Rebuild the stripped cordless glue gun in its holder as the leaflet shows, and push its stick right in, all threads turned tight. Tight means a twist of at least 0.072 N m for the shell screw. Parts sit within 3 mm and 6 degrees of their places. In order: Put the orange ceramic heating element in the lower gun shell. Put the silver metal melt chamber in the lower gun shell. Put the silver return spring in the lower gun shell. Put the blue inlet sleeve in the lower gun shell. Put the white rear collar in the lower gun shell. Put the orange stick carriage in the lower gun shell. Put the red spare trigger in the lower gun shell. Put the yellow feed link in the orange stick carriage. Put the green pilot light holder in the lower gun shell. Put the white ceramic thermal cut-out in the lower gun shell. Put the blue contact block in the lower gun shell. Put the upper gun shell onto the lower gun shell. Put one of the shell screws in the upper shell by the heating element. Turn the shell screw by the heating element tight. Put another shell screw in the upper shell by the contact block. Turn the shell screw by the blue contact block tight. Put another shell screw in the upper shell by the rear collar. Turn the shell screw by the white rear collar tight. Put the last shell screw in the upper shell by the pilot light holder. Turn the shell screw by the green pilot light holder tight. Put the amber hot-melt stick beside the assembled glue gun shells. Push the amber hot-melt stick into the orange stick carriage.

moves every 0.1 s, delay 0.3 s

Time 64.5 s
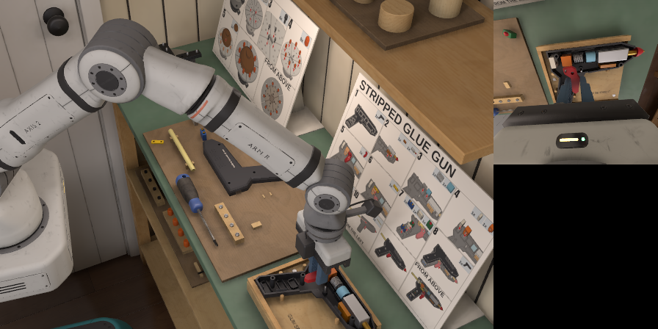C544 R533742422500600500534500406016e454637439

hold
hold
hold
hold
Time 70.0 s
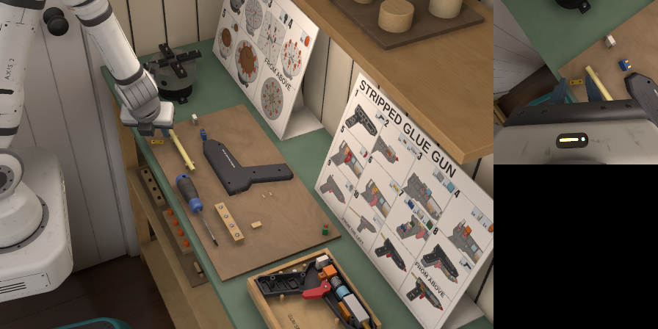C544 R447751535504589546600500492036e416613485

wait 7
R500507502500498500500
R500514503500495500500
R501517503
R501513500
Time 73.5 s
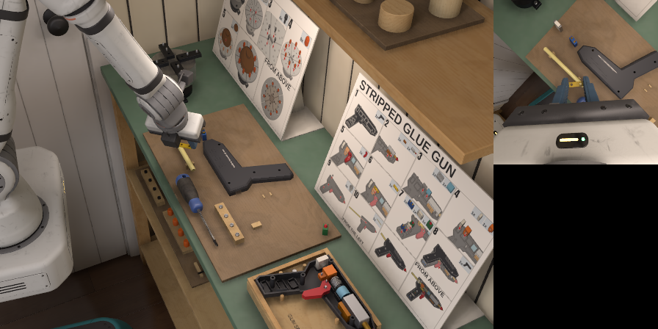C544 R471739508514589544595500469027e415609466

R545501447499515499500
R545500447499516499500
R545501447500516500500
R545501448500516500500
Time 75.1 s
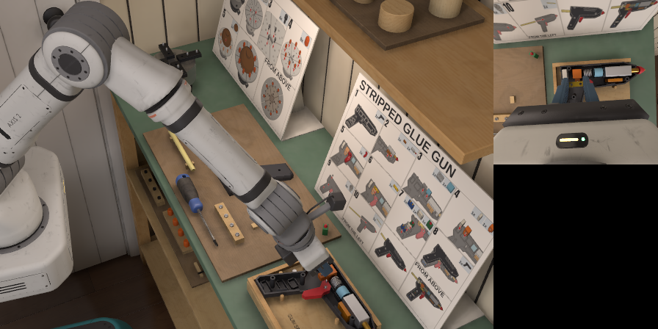C544 R537742429541589520544500410027e445629437

hold
R500500500
hold
hold
hold
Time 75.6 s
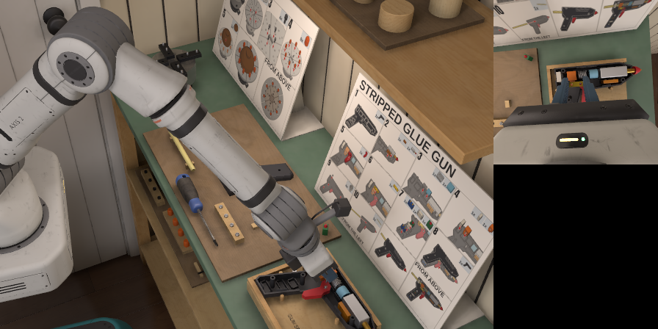C544 R538742429542589520543500410027e446629437

hold
hold
R500505500500499500500
R501509501
R501510501
R501508500
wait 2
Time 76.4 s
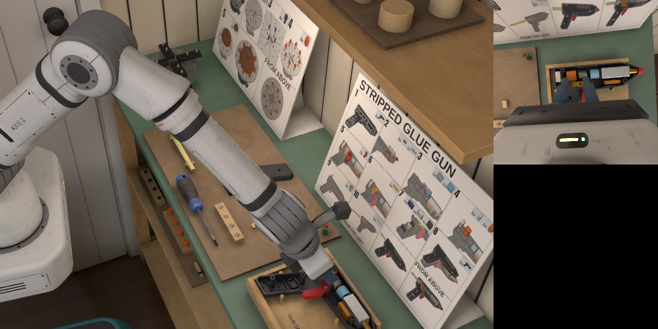C544 R538745429541589520544500410027e447631437

hold
hold
R500500500500500500510
R500500500500500500505
hold
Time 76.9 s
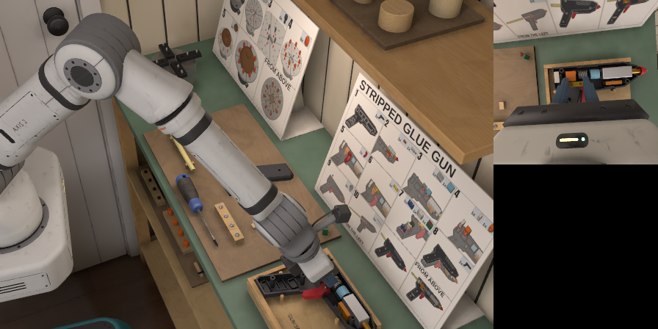C544 R538746429541589520544500410027e448631437

hold
hold
hold
hold
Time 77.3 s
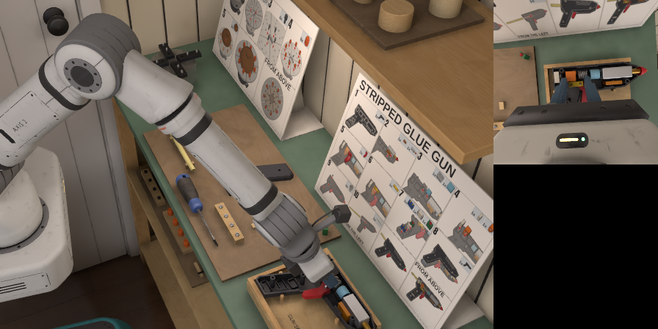C544 R538746429541589520544500410032e448631437

hold
R499488502500497500500
R500479505499492501497
R500481513497478503500
R500493521496464505500
R500500525494454506500
R499501526493450506500
R498499525492449505500
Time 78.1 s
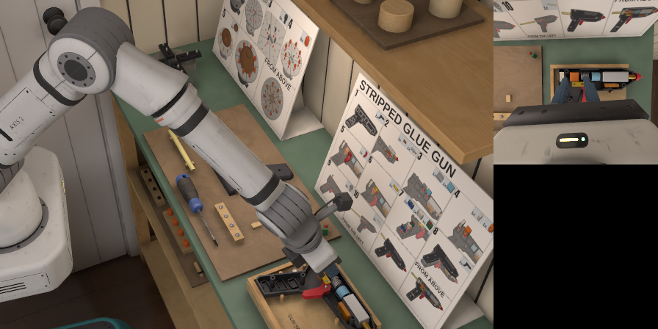C544 R538740432534590525561499421029e448631438

R499500525491449503500
R500500523491449501500
R501500523491449499500
R502500522491450498500
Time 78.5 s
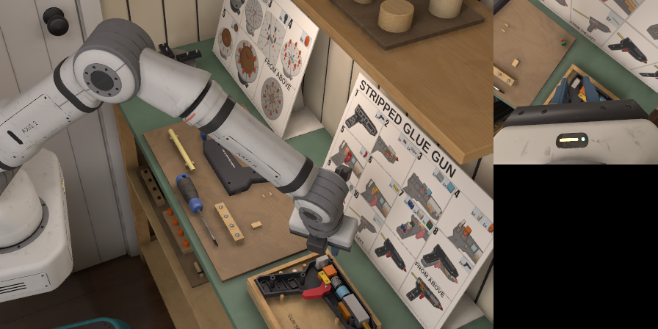C544 R538740444504596529599499487029e455638442

R503501522491450496500
R503505522492449495500
R504509522494450494500
R505514522495452493500
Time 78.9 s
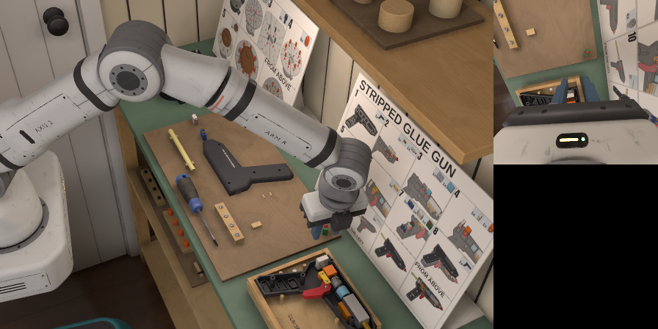C544 R538740452492598516588500548029e460641451

R505516521496456492500
R503514517498465494500
R502509511499475496500
R502505506500487497500
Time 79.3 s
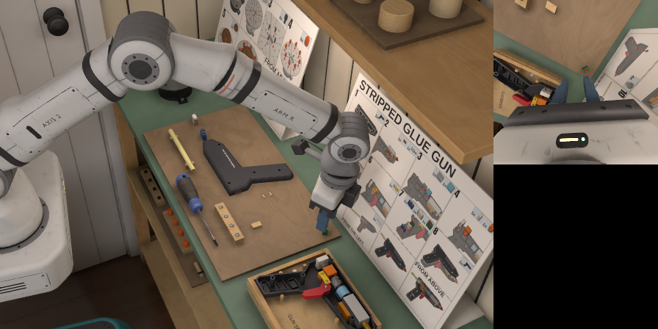C544 R540745461495600502537500593029e460642459

hold
hold
hold
hold
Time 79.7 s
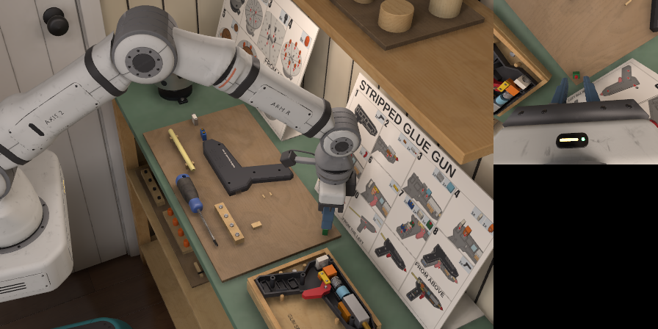C544 R541748465500600500508500600029e460642461

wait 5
R499506499500503501500
R499513499500505501500
R500516500500505500500
R500513500500502500500
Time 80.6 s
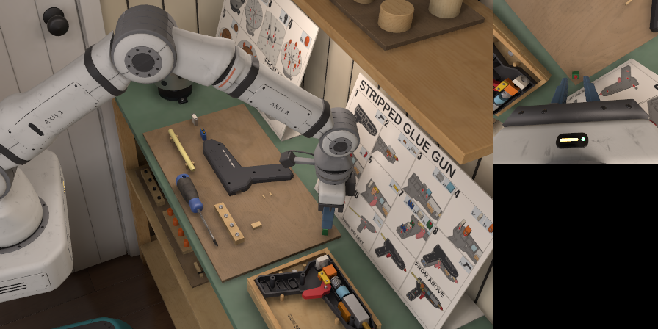C544 R541749465500600500509500600029e461642461

R499507500
hold
hold
hold
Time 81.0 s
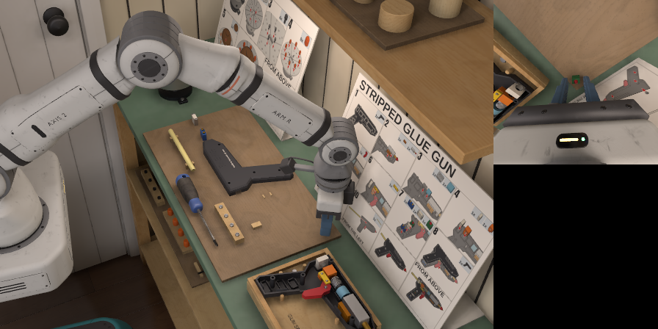C544 R541754465500600500513500599029e463645461

R500500500500500500470
hold
hold
hold
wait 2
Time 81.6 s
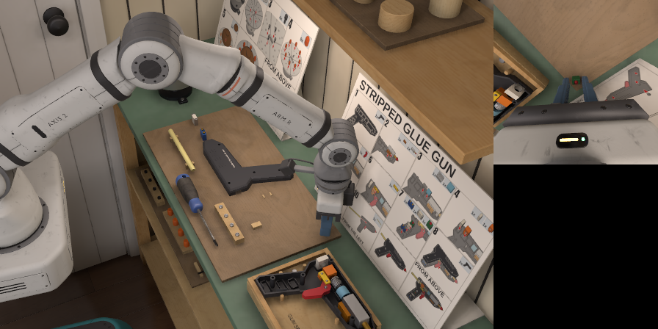C544 R541754465500600500513500599016e463645461

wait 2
R499486498500499500500
R497471494500497500500
R491461482500492500500
R483463467500485500500
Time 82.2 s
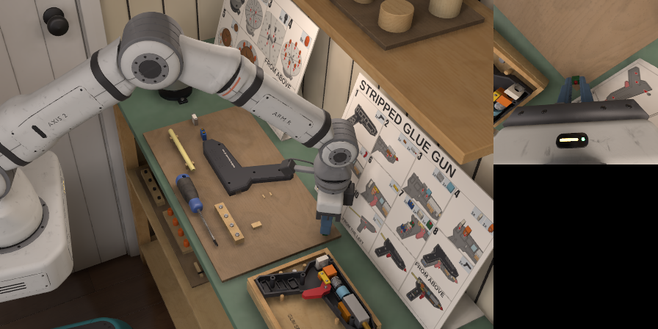C544 R541753465499600500513500599015e462644460

R476474453500479500500
R472487445500475500500
R471497443500474501500
R473500447499475501500
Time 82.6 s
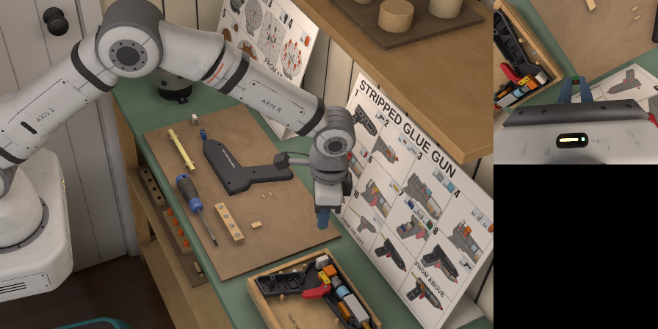C544 R535739453500600500494500600015e454634455

R479505458499480500500
R485508471499486500500
R492507485500493500500
hold
